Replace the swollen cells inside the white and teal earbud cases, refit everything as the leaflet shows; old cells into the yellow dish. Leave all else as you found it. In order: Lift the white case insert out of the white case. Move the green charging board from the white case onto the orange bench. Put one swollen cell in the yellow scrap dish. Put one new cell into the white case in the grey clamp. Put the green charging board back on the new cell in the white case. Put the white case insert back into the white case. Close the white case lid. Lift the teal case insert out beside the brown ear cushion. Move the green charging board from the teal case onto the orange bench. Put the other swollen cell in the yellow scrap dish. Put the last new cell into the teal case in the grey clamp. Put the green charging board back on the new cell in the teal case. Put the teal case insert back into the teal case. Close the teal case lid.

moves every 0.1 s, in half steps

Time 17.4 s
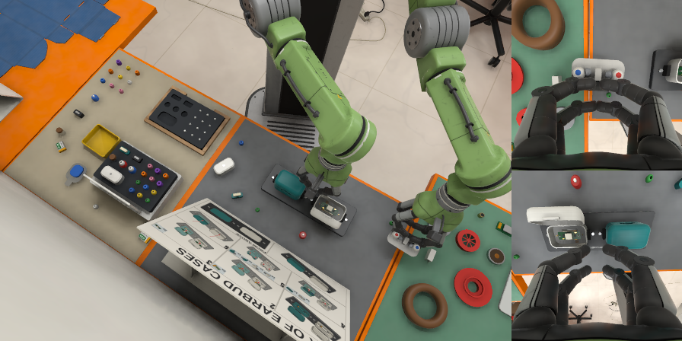C568 R529689317499600501415499553017t518484646i518516647m482516647r482484647e499626388 L581696288483595474415499553004t518511631i518491632m482494630r482506630e584636381

R573538468 L569498462t500494496i500509494m500506497r500494497
R555532477 L555496471i500510493m500507496r500493496
R536522485 L538496481t500493495i500511492m500508495r500492495
R516510496 L518496492t500493496i500510494m500507496r500493496
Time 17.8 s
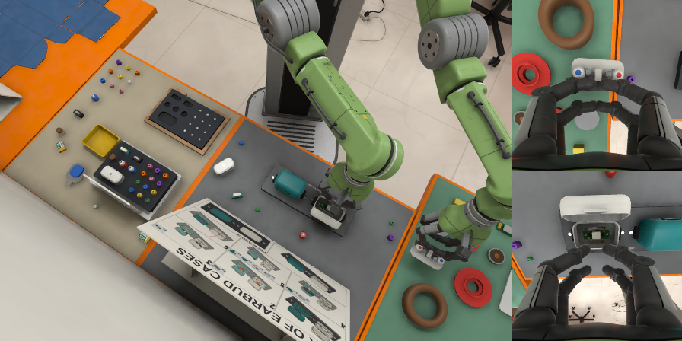C568 R542696311499600501415499553017t518484646i518516647m482516647r482484647e506625380 L594696280483595474415499553004t518511631i518491631m482494630r482506630e588633373

R500502502 Lt501495497i500507496m500504498r500496498
Lt501496497m500503498r500497498
hold
hold
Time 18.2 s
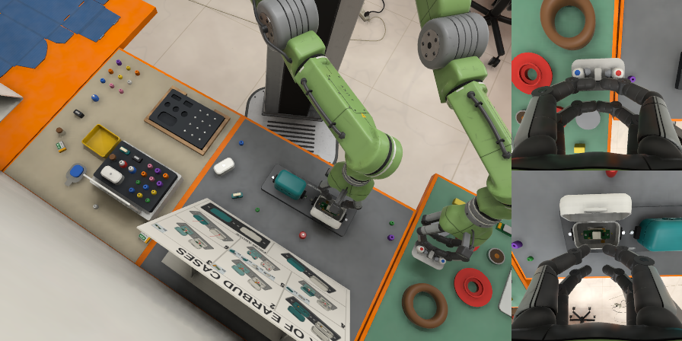C568 R542696312500600500415500553017t518484646i518516647m482516647r482484647e506626380 L594696281483595474415500553004t519511631i518491631m482494630r482506630e589633373

hold
R498500500
L498498500
hold
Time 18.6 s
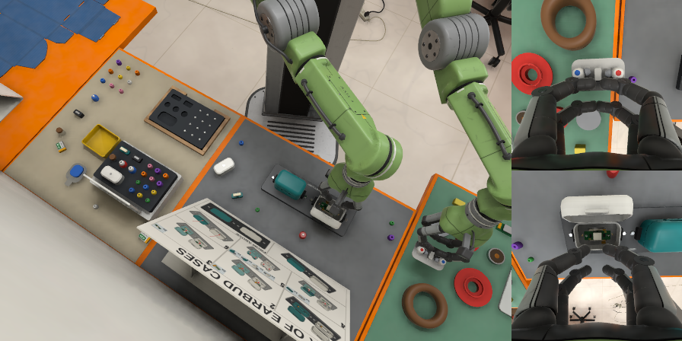C568 R542696311500600500415500553017t518484646i518516647m482516647r482484647e506626379 L594696280483595474415500553004t519511631i518491631m482494630r482506630e589633372

hold
hold
hold
R494508496
R488518492
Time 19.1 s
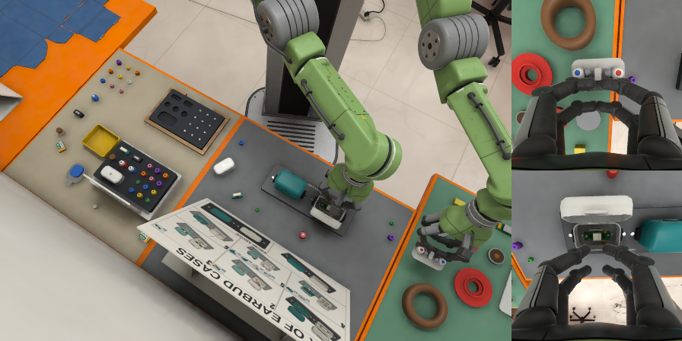C568 R542697311500600500415500553017t518484646i518516647m482516647r482484647e506626379 L594696280483595474415500553004t519511631i518491631m482494630r482506630e589633372

R488522492
R492520494498498500500
R494520498
R496518502
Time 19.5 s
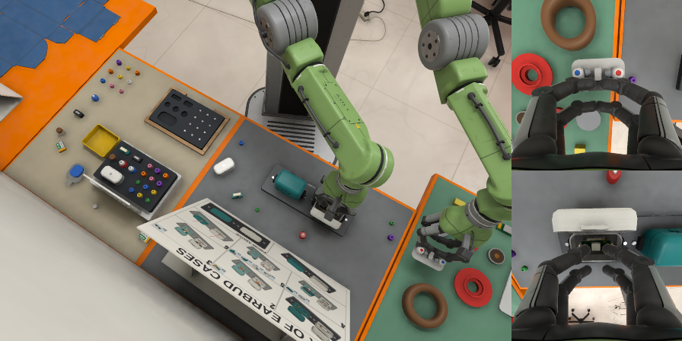C568 R540702309500600500415500552017t518484646i518516647m482516647r482484647e506627378 L594696280483595474415500553004t519511631i518491631m482494630r482506630e589633372

hold
hold
R498502504t500502500i500498500m500497500r500503500
Rt500504500i500496500m500495500r500505500 L498498502
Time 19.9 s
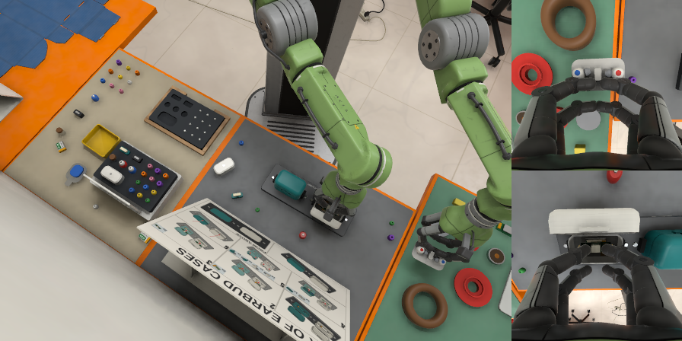C568 R540703309500600500415500552014t518485646i518514646m482515647r482485647e506628378 L594696280483595474415500553004t519511631i518491631m482494630r482506630e589633372

Rm500494500r500505500
Ri500496501m500494500r500506500
Rt500499500i500501500m500494500r500506500
R498500502m500494500r500506500
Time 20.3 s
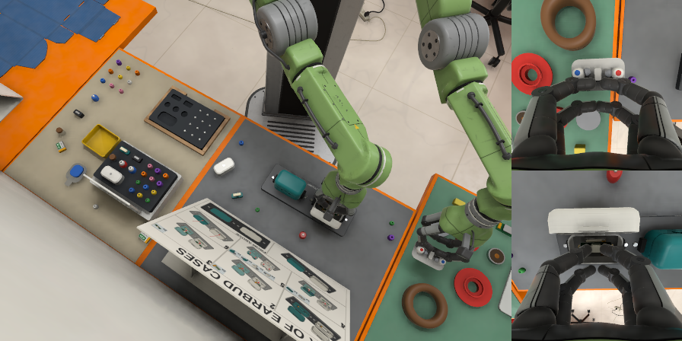C568 R540703309500600499415500552011t518486647i518512647m482508647r482492647e506628378 L594696280483595474415500553004t519511631i518491631m482494630r482506630e589633372

Rt500501499i500498499m500498499r500502499
Rt500507498i500490497m500492496r500508496
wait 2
R498498502m500494497r500506497
hold
R498498502
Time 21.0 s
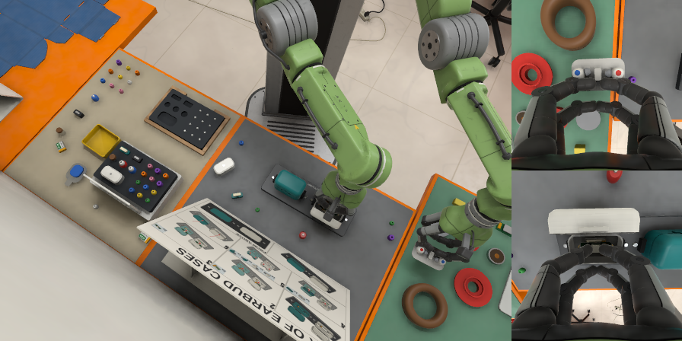C568 R540703309500600500415500552008t518487646i518511646m482506646r482494646e506628378 L594696280483595474415500553004t519511631i518491631m482494630r482506630e589633372

hold
R498496502
hold
Rt500505498m500493497r500507497
Rt500503499i500493498m500492497r500508497
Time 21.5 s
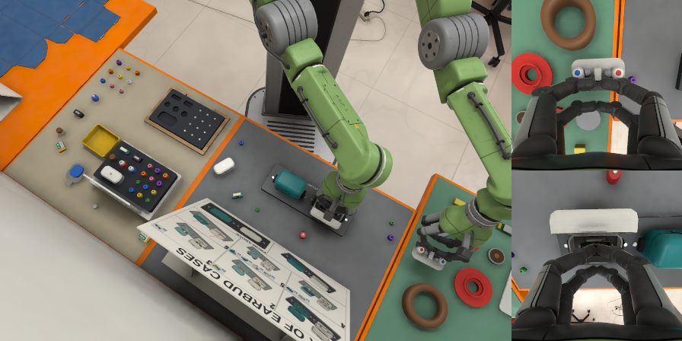C568 R540702309500600499415500552000t518492645i518507645m482506646r482494646e506627378 L594696280483595474415500553004t519511631i518491631m482494630r482506630e589633372

Rt500503499i500492497m500491496r500509496
Rt500504498i500491496m500490495r500510495
Rt500505498i500490495m500488494r500512494
Rt500506498i500489495m500487494r500513494
Rt500507497i500487494m500486493r500514493
Ri500486493m500485492r500515492
Rt500508496i500485492m500484492r500516492
Rt500509495i500484491m500483491r500517491
Rt500510495i500482491m500481490r500519490
Rt500511495i500481490r500520490
Rt500512494i500480489m500479488r500521488 Li501507496
Li501507496
Rt500513493i500478487m500477487r500523487 Li501507496
R498500504t500514493i500477487m500476486r500524486 Li501507496
R498496504t500515492i500476486m500475485r500525485 Li501507496
R498490502t500516491i500475485m500474484r500526484 Li501507496
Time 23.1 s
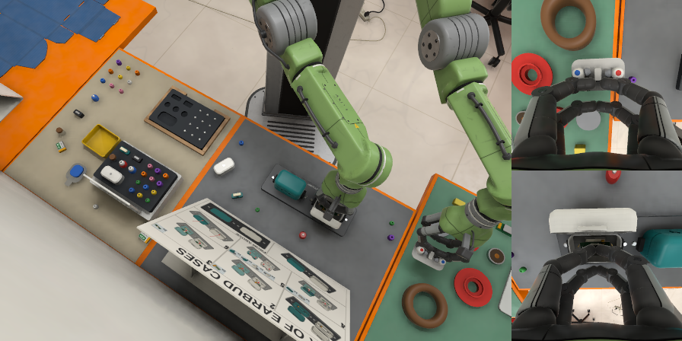C568 R540702309500600500415500552000t518492645i518507645m482505645r482495645e506628378 L594696280483595474415500553004t519511631i518491631m482494630r482506630e589633372

R498480502t500517491i500474484m500473483r500527483 Li501507496
R500470506t500518490i500473483m500472482r500528482 Li501507496
R508466520i500472482m500471481r500529481 Li502507496
R517468534t500519489i500471481m500470480r500530480 Li502507496
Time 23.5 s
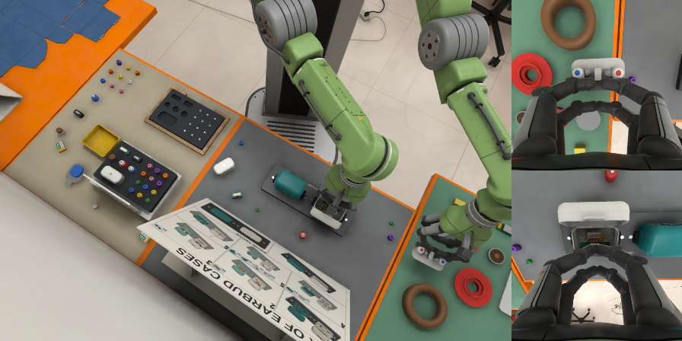C568 R541696311500600499415500552000t518492645i518507645m482505645r482495645e506626380 L594696280483595474415500553004t519511631i518491631m482494630r482506630e589633372

R525482543t500520488i500470480m500469479r500531479 Li502507496
R527500545 Li502507496
R525530543 Li502507496
R519552536 Li502507496
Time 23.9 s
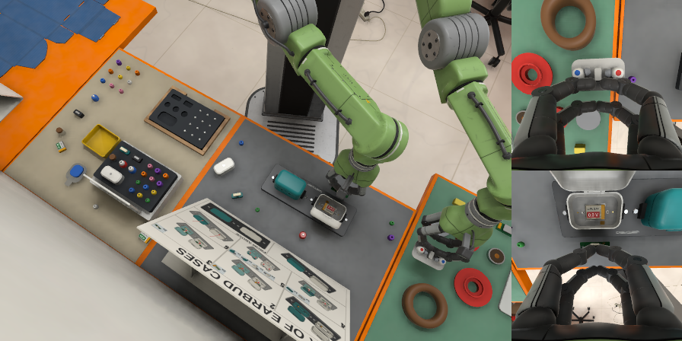C568 R547699321500600500415500552000t518492645i518507645m482505645r482495645e506629386 L594696280483595474415500553004t519511631i518491631m482494630r482506630e589633372

R513550526 Li502507496
R508536516 Li502507496
R502526510 Li502507496
R500520506 Li502507496
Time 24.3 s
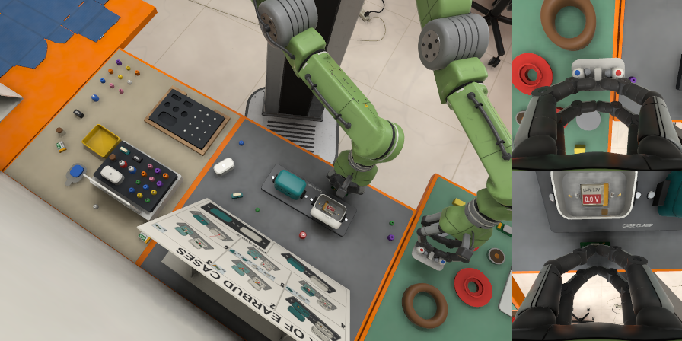C568 R549707323500600500415500552000t518492645i518507645m482505645r482495645e507632388 L594696280483595474415500553004t519511631i518491631m482494630r482506630e589633372

R498510504t500514492i500478486m500478486r500522486 Li502507496
R498500502t500501499i500496497m500497497r500503497 Li502507496
Rt500491502i500510501m500511501r500489501 Li502507496
R498498502t500490502i500512502m500513502r500487502 Li502507496
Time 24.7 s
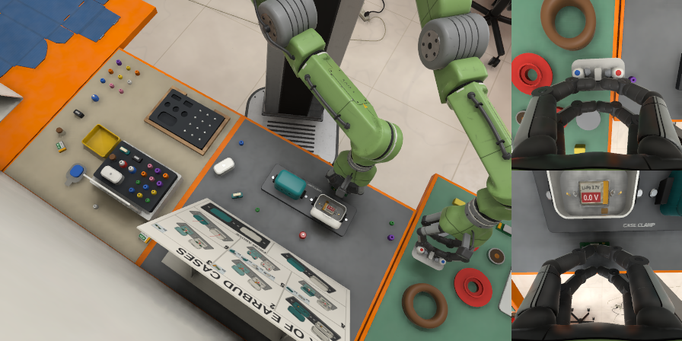C568 R549707323500600499415500552005t518489645i518510645m482509645r482491645e507633388 L594696280483595474415500553004t519511631i518491631m482494630r482506630e589633372

Rt500488502i500513502m500511502r500489502 Li502507496
Rt500491502i500506501 Li502507496
Rt500493502 Li502507496
Li502507496
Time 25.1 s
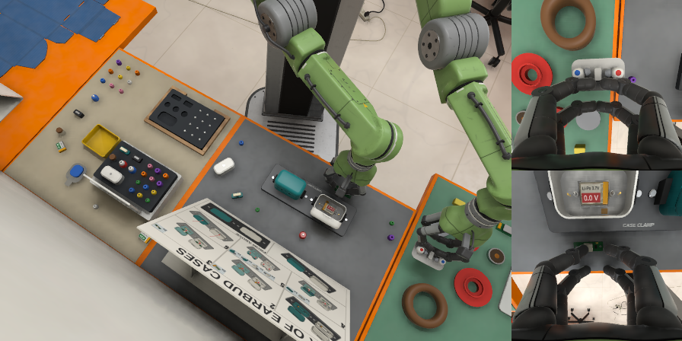C568 R549707323500600499415500552022t518481646i518519646m482518647r482482647e507633388 L594696280483595474415500553004t519511631i518491631m482494630r482506630e589633372

Li502507496
Li502507496
R498500502t500497501 Li502507496
R498488502 Li502507496
R498470500502500498500t500498501 Li502507496
R496454496506500496500t500502500 Li502507496
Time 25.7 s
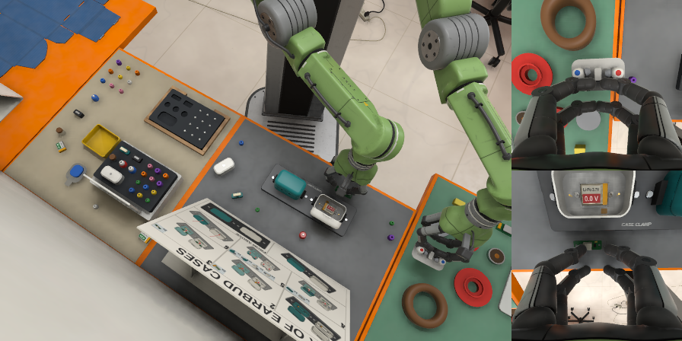C568 R549704323500600500415500552025t518478647i518519646m482518647r482482647e507632388 L594696280483595474415500553004t519511631i518491631m482494630r482506630e589633372

R492448492510500494500t500504499 Li503507496
R481462474514502494500 Li503507496
R473480459514502494500 Li503507496
R471492455512500494500 Li503507496
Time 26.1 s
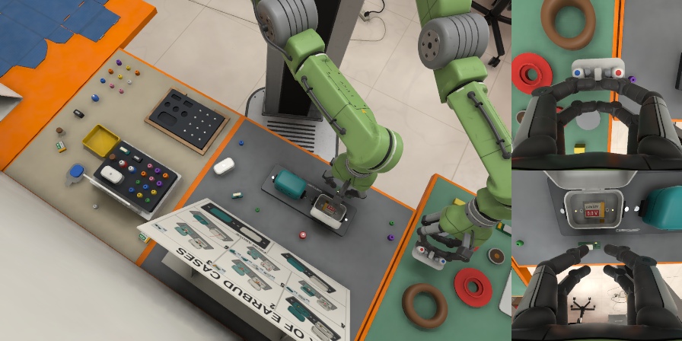C568 R546697318505600509415500553021t518482646i518519646m482518647r482482647e506627381 L594696280483595474415500553004t519511631i518491631m482494630r482506630e589633372

R475496463508500494500 Li503507496
R486498480 Li503507496
R494498498500500500500 Li503507496
Li503507496
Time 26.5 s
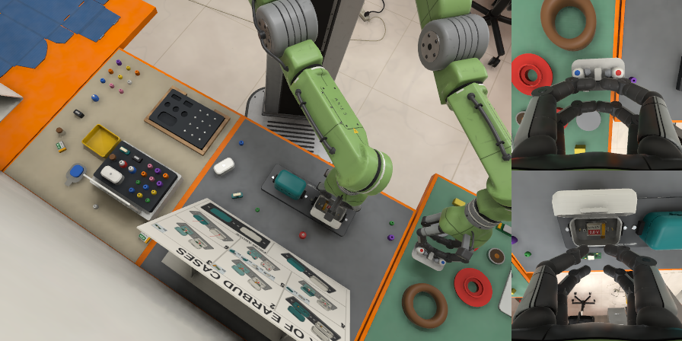C568 R542697312508599513415500553021t518482646i518519646m482518647r482482647e505624375 L594696280483595474415500553004t519511631i518491631m482494630r482506630e589633373

Li503507496
R498498502 Li503507496
Li503507496
R496504496504500496500 Li503507496
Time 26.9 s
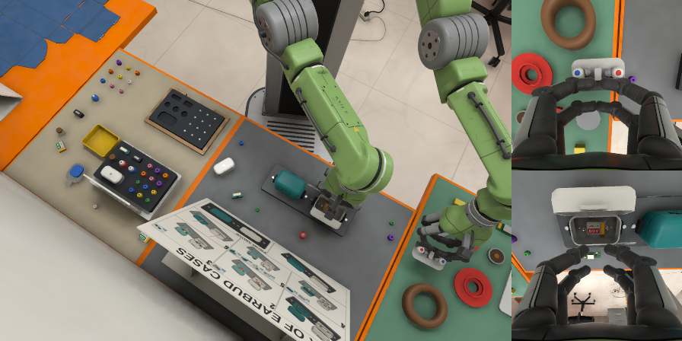C568 R542696313507599512415500553021t518482646i518519646m482518647r482482647e506624375 L594696280483595474415500553004t519511631i518491631m482494630r482506630e589633372

R494510492512500492500 Li503507496
R492514490516500490500 Li503507496
R492518492514500490500 Li503507496
R494520494508500494500 Li503507496
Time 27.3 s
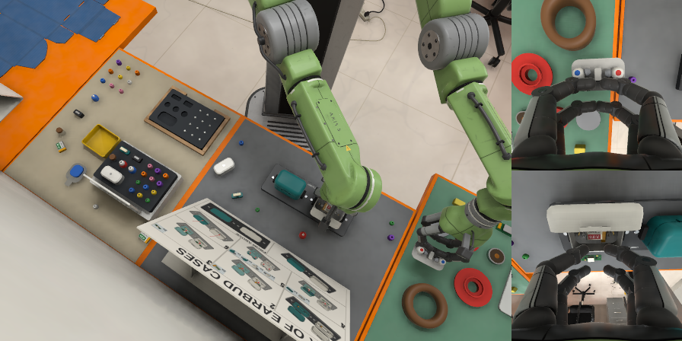C568 R541700311514597522415500553021t518482646i518519646m482518647r482482647e505621367 L594696280483595474415500553004t519511631i518491631m482494630r482506630e589633372

R496520500 Lt499495497i503507496
R498516502 Li503507496
R498514504 Li503507496
R498512504 Li503507496
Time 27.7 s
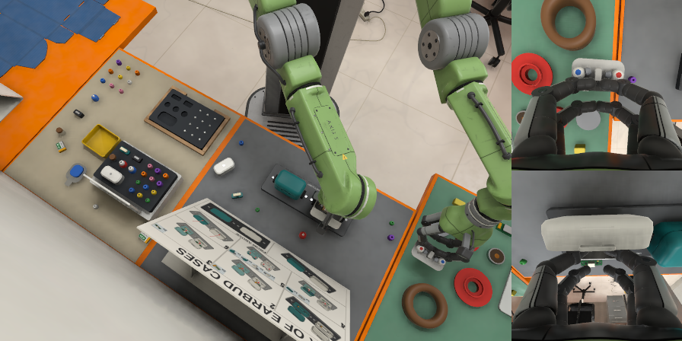C568 R541703310514596523415500553020t518482646i518517646m482518647r482482647e506621365 L594696280483595474415500553004t518511631i518491631m482494630r482506630e589633373

R496512506t500502500i500499500m500497500r500503500 Lt500496498i503507496
Rt500504500i500501500m500495500r500505500 Li503507496
Rt500504500 Li503507496
Rt500504500m500495500r500505500 Li503507496
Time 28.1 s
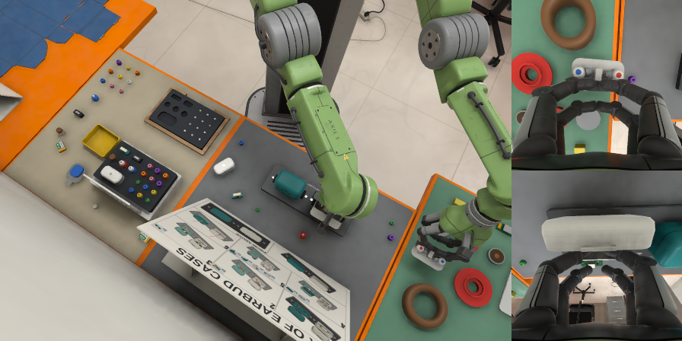C568 R542703310513596523415499553017t518484646i518517646m482515647r482485647e506621365 L594696280483595474415500553004t518511631i518491631m482494630r482506630e589633372

Rt500505500i500502501m500495500r500505500 Li503506496
Rt500505500m500495500r500505500 Li503506496
Rt500505500m500495500r500505500 Li503506496
Rt500505500m500495500r500505500 Li502506496
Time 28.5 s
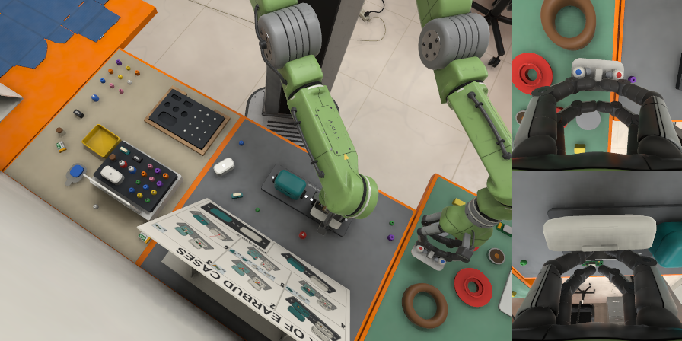C568 R542703310514596522415500553014t518489647i518519646m482509647r482491647e506621365 L594696280483595474415500553004t518511631i518491631m482494630r482506630e589633372

Rt500501499i500499499m500498499r500501499 Li502506496
R494512508502500498500t500509496i500487496m500489494r500511494 Li502506496
Rt500516491i500476489m500478487r500522487 Li502506496
Rt500522489i500469485m500473483r500528483 Li502506496
